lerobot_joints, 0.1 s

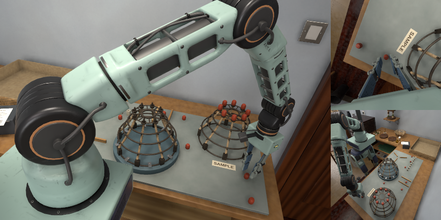R joints 51 61 4 81 -6 38 1, 408 -430 61, 0 0 -100, 71 71 0, 29. Torso joints 424. Base. Camera -218 -219 686, 81 15 -57, 23 -97 8
{"j1.pos": 51.3, "j2.pos": 60.7, "j3.pos": 4.2, "j4.pos": 81.3, "j5.pos": -6.1, "j6.pos": 38.4, "j7.pos": 0.6, "grip.pos": 21, "t1.pos": 424.0, "forward.pos": 0.0, "left.pos": 0.0, "turn_left.pos": 0.0}

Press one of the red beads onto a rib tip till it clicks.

{"j1.pos": 51.2, "j2.pos": 62.3, "j3.pos": 4.0, "j4.pos": 80.3, "j5.pos": -6.1, "j6.pos": 37.8, "j7.pos": 0.6, "grip.pos": 21, "t1.pos": 423.9, "forward.pos": 0.0, "left.pos": 0.1, "turn_left.pos": 0.0}
